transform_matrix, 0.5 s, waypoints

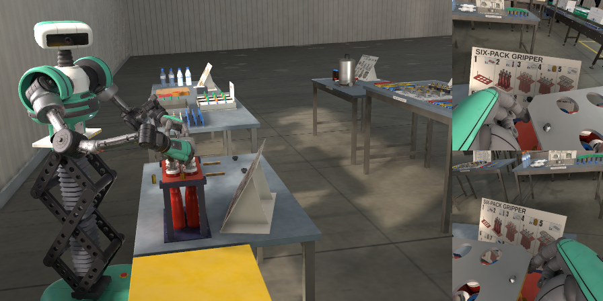R 569 -304 316, -21 66 -72, 95 30 0, 32, tips 15 15 125, 15 80 125, 7 43 74, -10 40 67, -21 39 60. L 487 -42 313, 21 -67 -72, -95 -30 0, 32, tips 17 -14 125, 16 -79 125, 6 -43 74, -10 -40 66, -21 -39 60. Base. Camera 1014 -1834 799, -17 94 -28, 99 16 -5
right matrix: -0.221 0.953 -0.208 0.569 0.689 0.303 0.658 -0.304 0.690 0.002 -0.724 0.316; gripper: 0.032; thumb: 0.015 0.015 0.125; index: 0.015 0.080 0.125; middle: 0.007 0.043 0.074; ring: -0.010 0.040 0.067; little: -0.021 0.039 0.060
left matrix: 0.213 -0.955 0.207 0.487 -0.684 -0.297 -0.666 -0.042 0.697 0.000 -0.717 0.313; gripper: 0.032; thumb: 0.017 -0.014 0.125; index: 0.016 -0.079 0.125; middle: 0.006 -0.043 0.074; ring: -0.010 -0.040 0.066; little: -0.021 -0.039 0.060
base: 0.000 0.000 0.000

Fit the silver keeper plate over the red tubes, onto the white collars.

right matrix: -0.221 0.953 -0.208 0.568 0.690 0.304 0.657 -0.304 0.689 0.002 -0.725 0.309; thumb: 0.015 0.014 0.124; index: 0.015 0.079 0.125; ring: -0.010 0.041 0.066
left matrix: 0.214 -0.955 0.207 0.487 -0.685 -0.298 -0.665 -0.041 0.697 0.001 -0.717 0.305; thumb: 0.016 -0.014 0.125; index: 0.015 -0.079 0.125; middle: 0.006 -0.044 0.074
